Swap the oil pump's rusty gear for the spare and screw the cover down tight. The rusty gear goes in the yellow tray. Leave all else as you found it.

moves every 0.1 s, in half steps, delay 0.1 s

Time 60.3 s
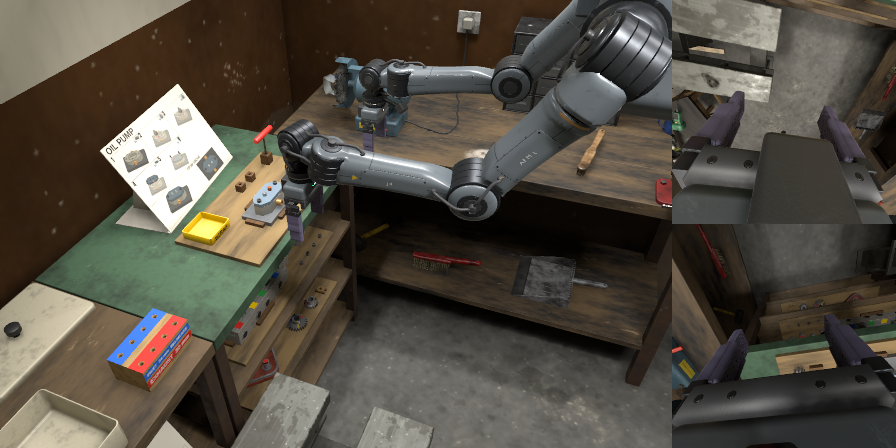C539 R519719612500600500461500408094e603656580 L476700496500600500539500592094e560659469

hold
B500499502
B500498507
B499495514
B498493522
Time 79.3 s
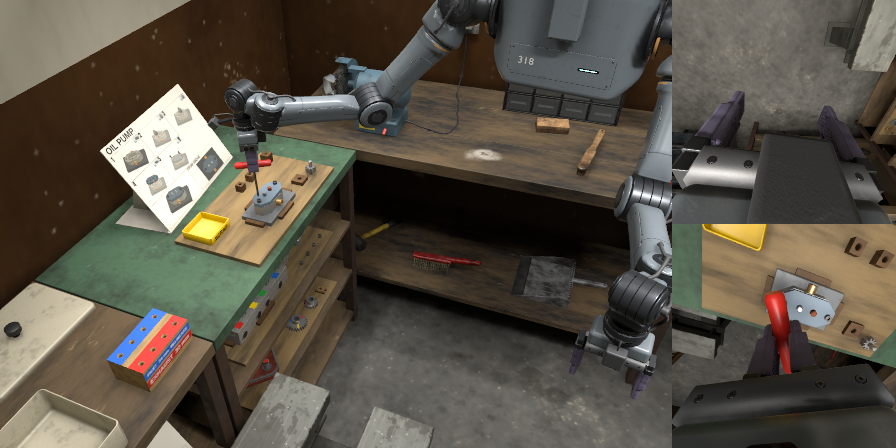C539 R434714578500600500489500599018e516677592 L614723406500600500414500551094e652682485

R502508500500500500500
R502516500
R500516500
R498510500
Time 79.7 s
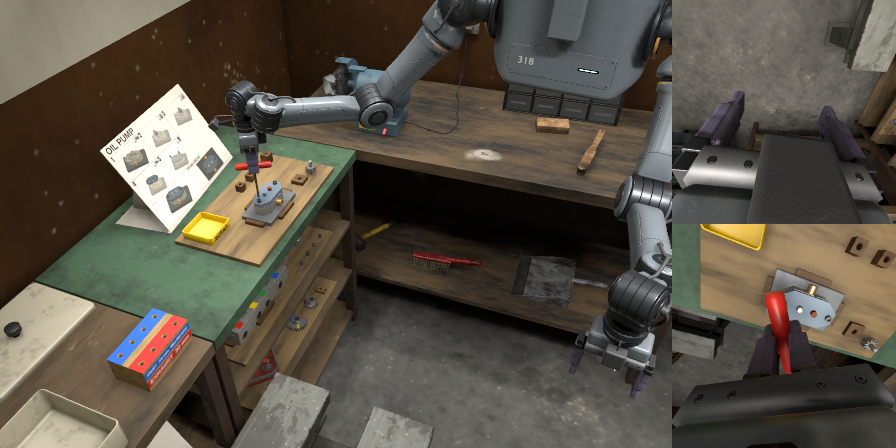C539 R434716578500600500489500599018e517677591 L614723406500600500414500551094e652682485

R500506500500502500500
R502506500
R500506500500500500500
hold
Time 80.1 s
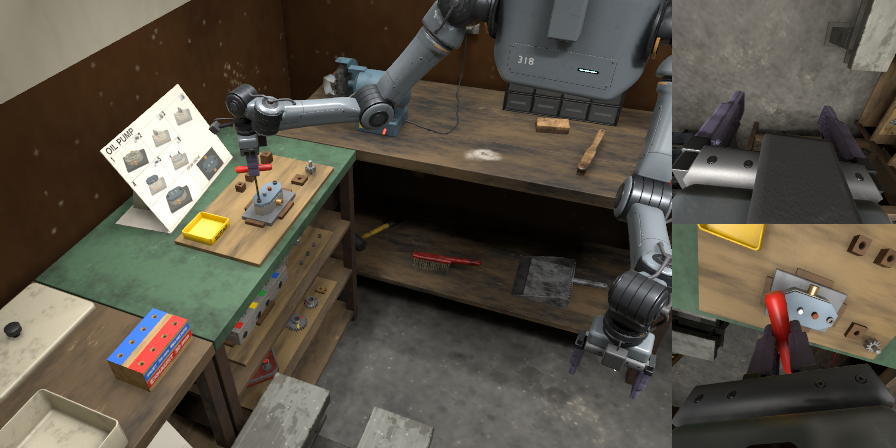C539 R434718578500600500489500599018e517677590 L614723406500600500414500551094e652682485

hold
hold
R500500500500498500500
R500502500500494500500
R500504500500488500500
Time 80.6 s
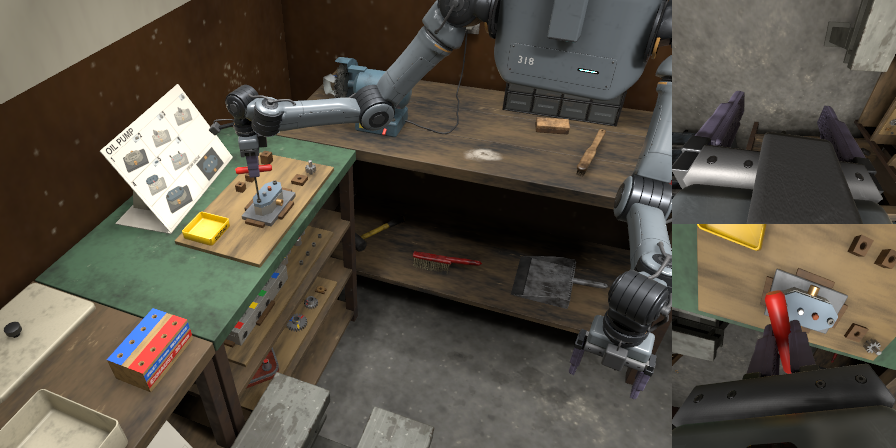C539 R434718578500600500489500599018e517677590 L614723406500600500414500551094e652682485

R500502500500474500500
R500500500500438500500
R500500500500402500500
R500500500500386500500
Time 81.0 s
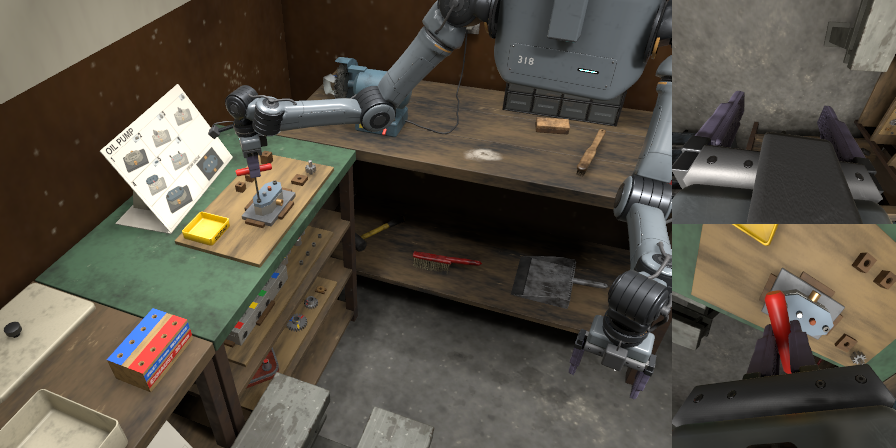C539 R434718578500600500463500593018e518678589 L613723406500600500414500551094e652682485

R500500500500384500500
R502500500498384500500
R500500500498384500500
R500500500500384500500
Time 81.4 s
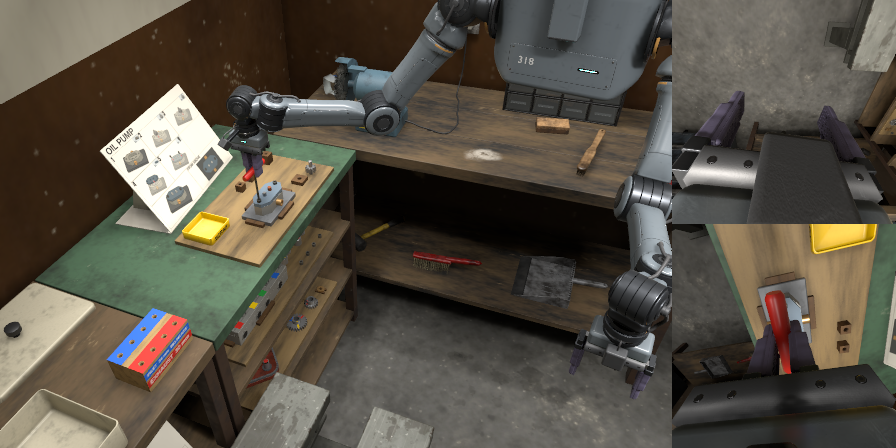C539 R434718578500600500404500530018e521681588 L614723406500600500414500551094e652682485

R500500500500386500500
R500500500500384498500
R500500500500390498500
R502500500498424500500
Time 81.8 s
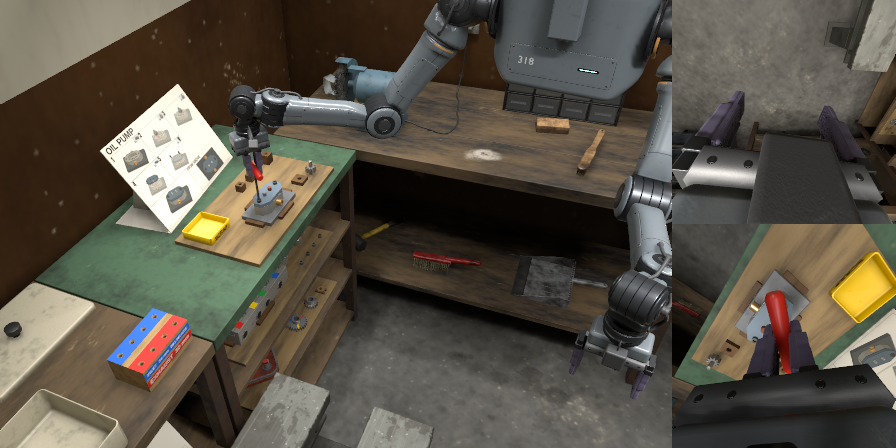C539 R434718578499600501417500444018e522681585 L614723406500600500414500551094e652682485

R502500500498462500500
R502500499500486498500
R500500498500496498500
hold
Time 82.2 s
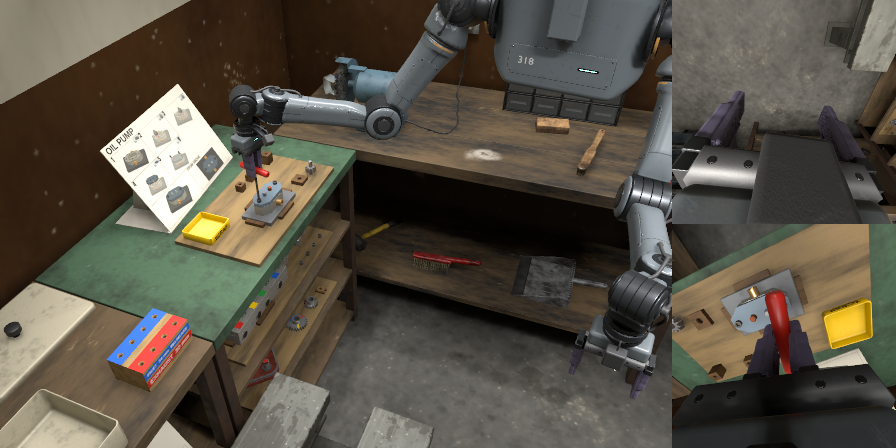C539 R434718578499600500444500417018e523681584 L613723406500600500414500551094e652682485

hold
R502494500
R502486500
R501478502499502498500e492494490
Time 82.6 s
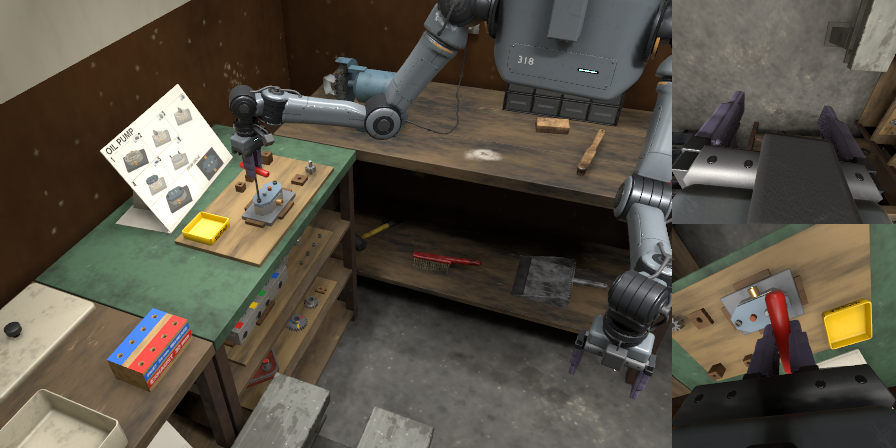C539 R434718578499600500444500417018e523681584 L614723406500600500414500551094e652682485

R500478506500504498500
R497486520500510500500
R497496538500520500500
R498500565500534500500
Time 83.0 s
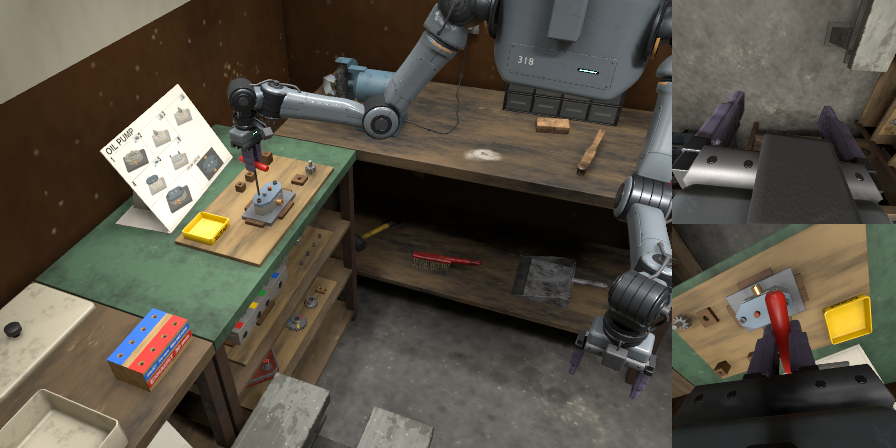C539 R434714580500600500441500419018e521680583 L614723406500600500414500551094e652682485

R497498588502546500500
R495498602502554500500
R494500608500556500500
R493500610500558500500
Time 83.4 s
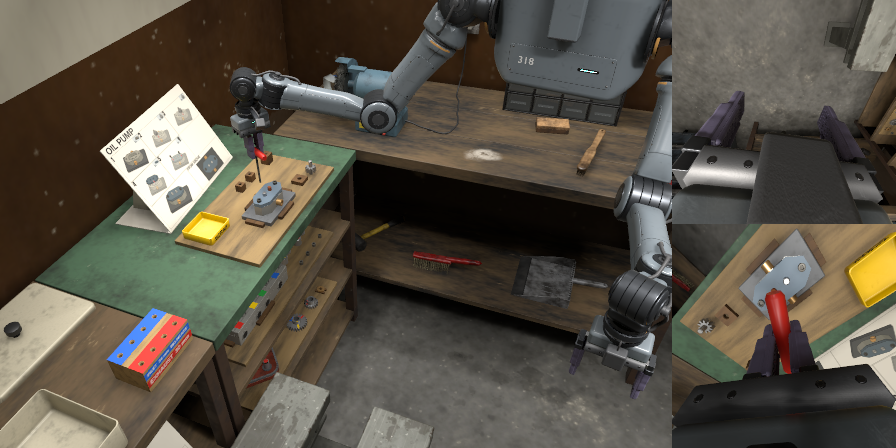C539 R433714598500600500418500443018e521680591 L614723406500600500414500551094e652682485

R496498608502558500500
R496498608502558500500
R496500608502558500500
R494500608502558500500
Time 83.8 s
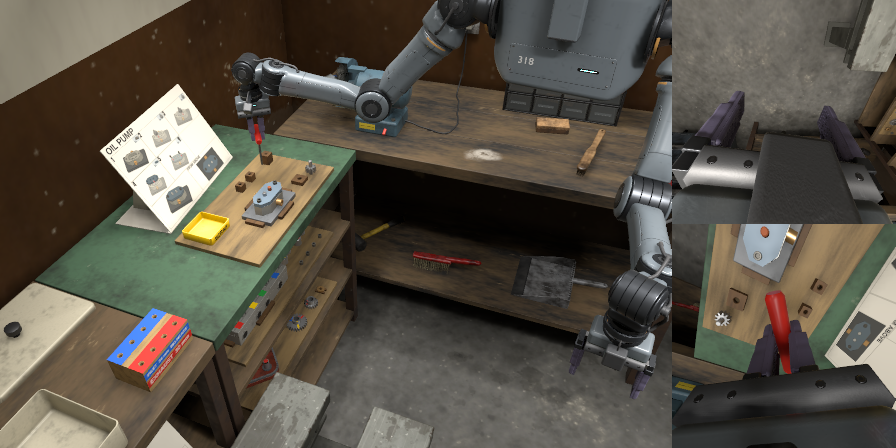C539 R432714622500600500401500485018e518677602 L614723406500600500414500551094e652682485

R494500608502556500500
R495500596502550500500
R497502578502542500500
R498512549500526500500
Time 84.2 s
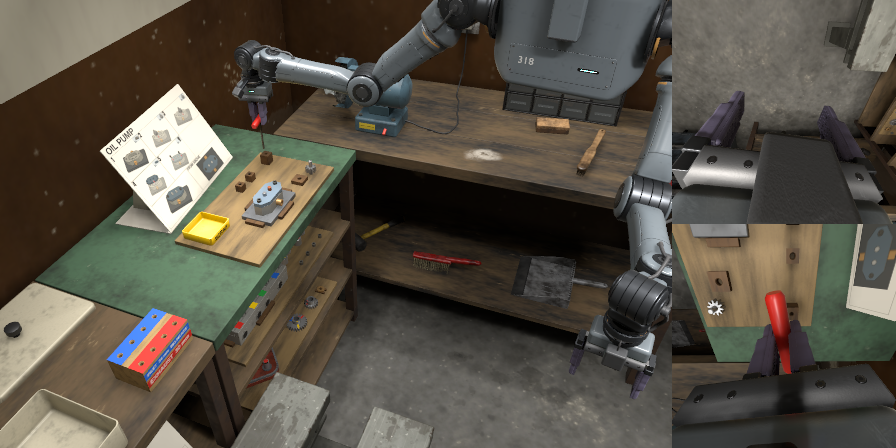C539 R430714645500600500404500527018e513670612 L614723406500600500414500551094e652682485

R498518524500512500500
R500514506
hold
hold
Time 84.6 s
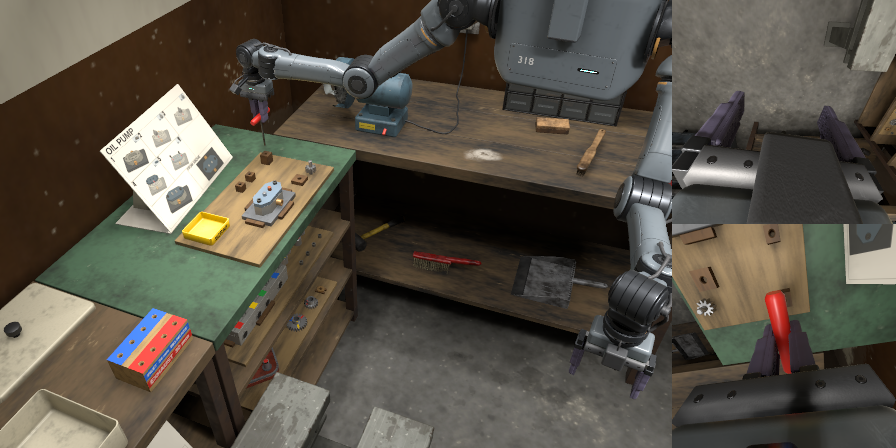C539 R430717652500600500408500539018e512667615 L614723406500600500414500551094e652682485

hold
R498510500
R498520500
R500524500
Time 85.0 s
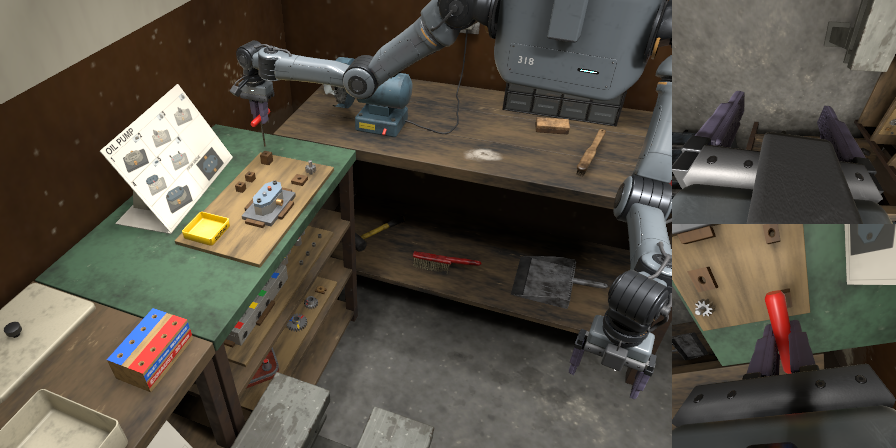C539 R430719652501600500408501539018e512667614 L614723406500600500414500551094e652682485

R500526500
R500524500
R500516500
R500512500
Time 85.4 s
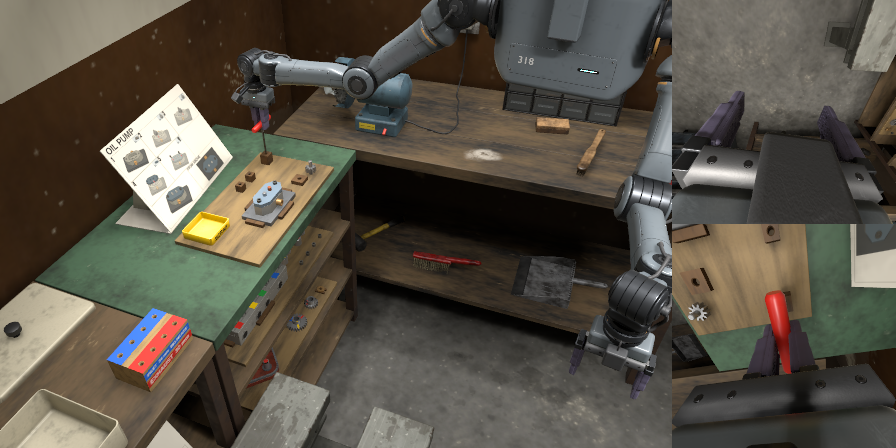C539 R430724652501600500408500539018e511667614 L614723406500600500414500551094e652682485

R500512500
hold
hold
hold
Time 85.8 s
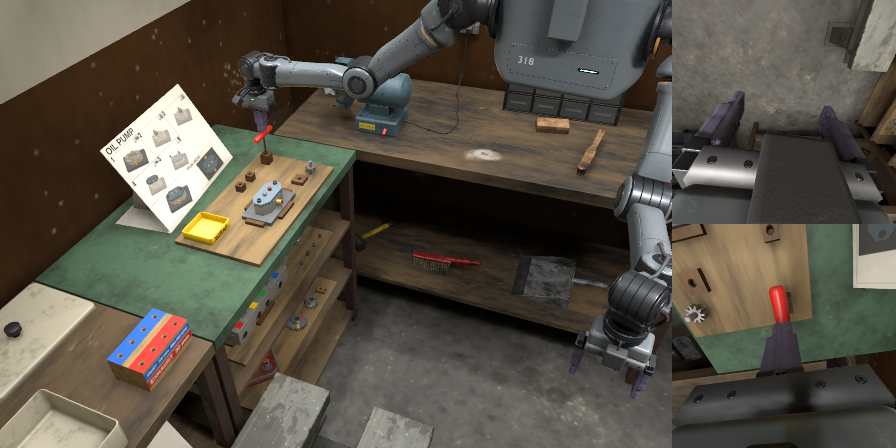C539 R430726652500600500408500539000e511667614 L614723406500600500414500551094e652682485

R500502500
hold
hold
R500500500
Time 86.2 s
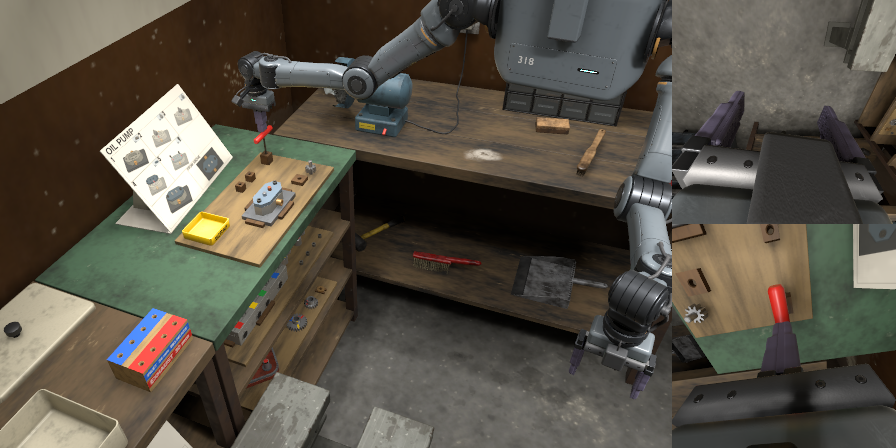C539 R430726652500600500408500539000e511667614 L614723406500600500414500551094e652682485

R500500500500500500521
R502496490500510500500
R505490479500524500500
R511492455500550500500
R517498432500578500500
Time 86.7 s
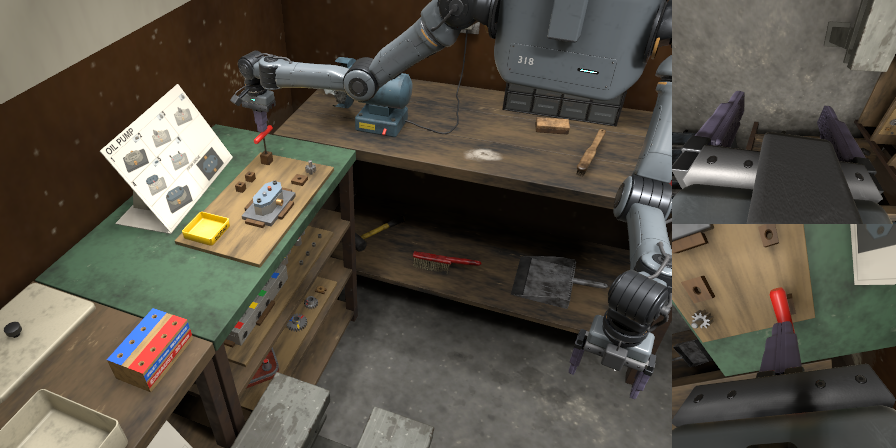C539 R431725650500600500412500547006e512668612 L614723406500600500414500551094e652682485

R521502415500598500500
R523500409500606500500
R523500407500608500500
R523502407500610500500
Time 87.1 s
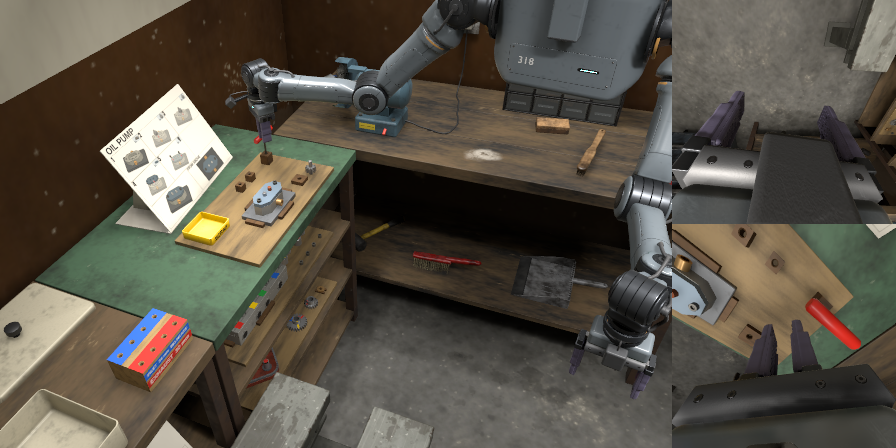C539 R435724633500600500463500593021e517675606 L614723406500600500414500551094e652682485

R523502407499608498500
R523500409499608498500e508504502
R520502420500598500500e510508500
R519508431498582500500e509508496
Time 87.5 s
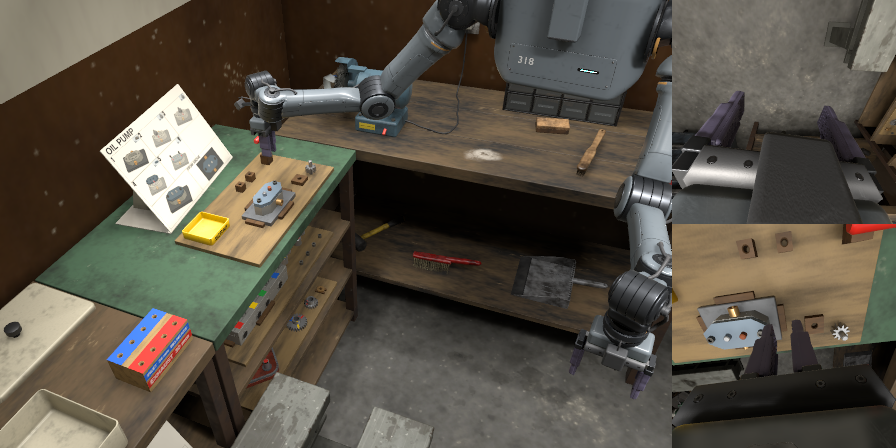C539 R440724612499600500545500589021e520678605 L613723406500600500414500551094e652682485

R514518452499558498500
R507528473500534498500
R501536486500518500500
R501542494
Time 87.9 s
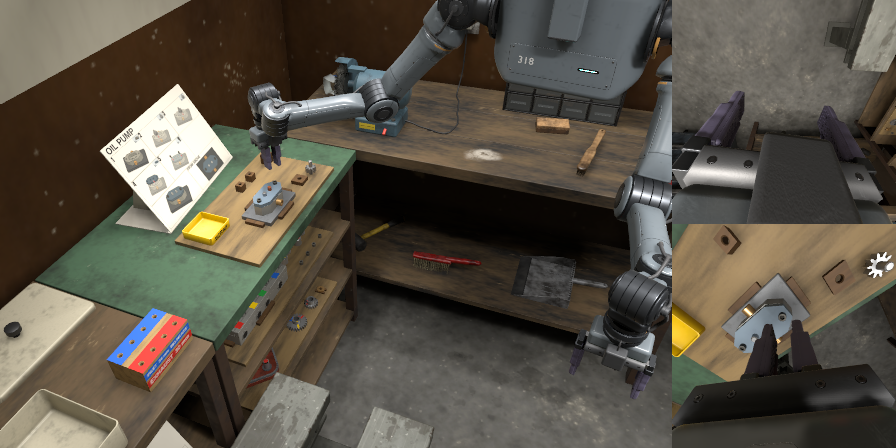C539 R443728601500600500580500560021e521679602 L614723406500600500414500551094e652682485

R500542500
R500542502
R500538500
R500532498500500500479
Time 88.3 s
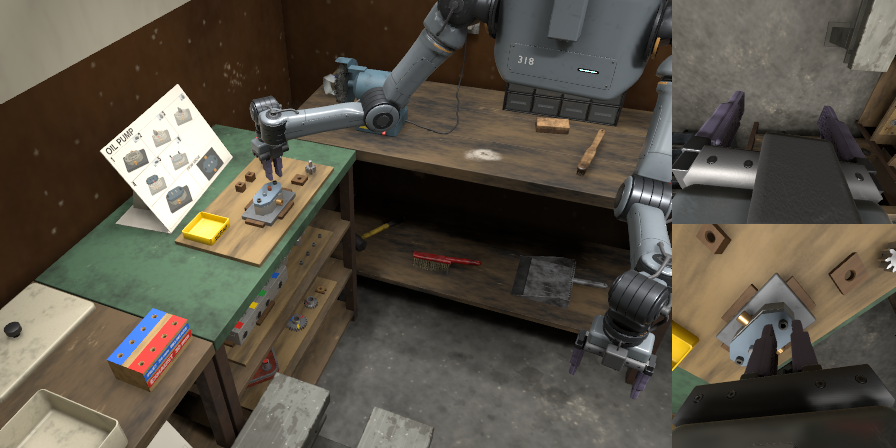C539 R443738600500600500582500557021e521680591 L614723406500600500414500551094e652682485

R500518500
hold
R500500502
hold
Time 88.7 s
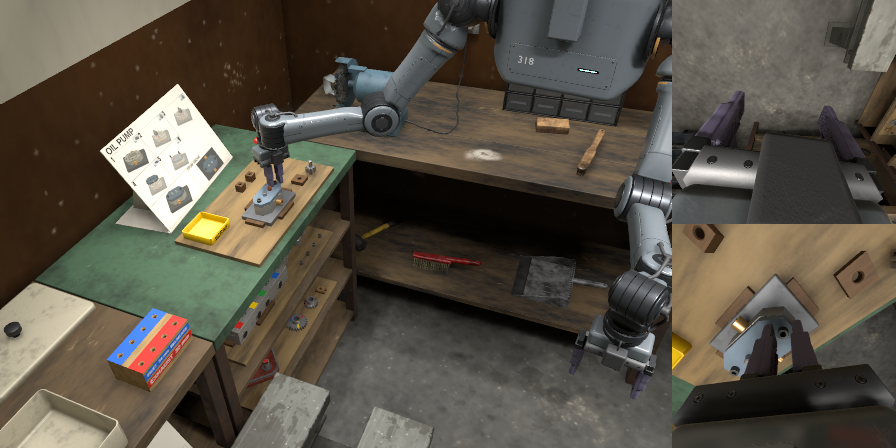C539 R443742600500600500582500557019e521681587 L614723406500600500414500551094e652682485

hold
hold
hold
R502500500500472500500
R502500500500442500500
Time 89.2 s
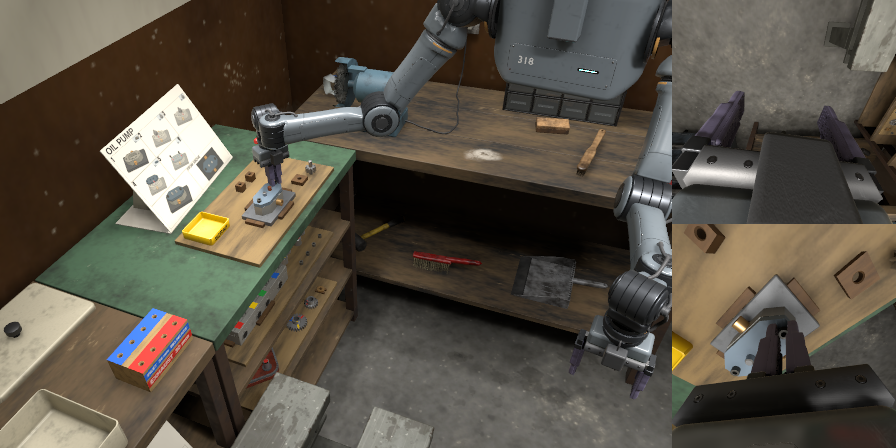C539 R443742600500600500580501560012e521681587 L613723406500600500414500551094e652682485

R502500500500416500500e514510510
R502500500502394500500
R502500500502384500500
R502500500500382500500
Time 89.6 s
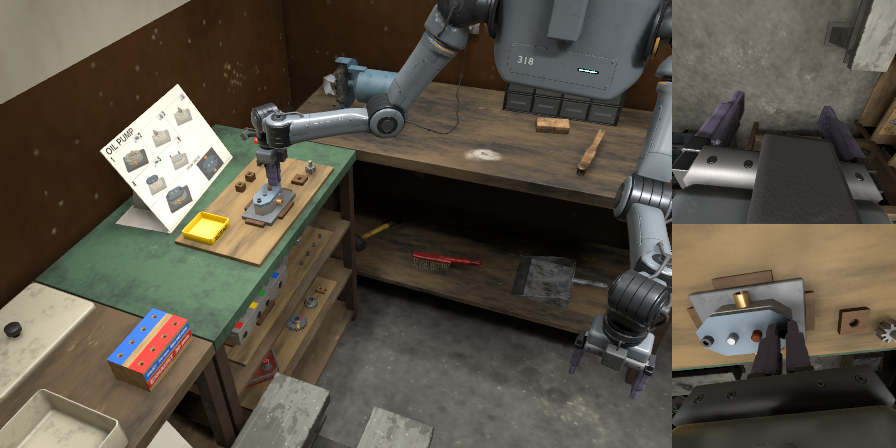C539 R443742600499600500524500597012e525683589 L613723406500600500414500551094e652682485

R502500500500382498500
R502500500502382499500
R502500500500382500500
R502500500500382500500
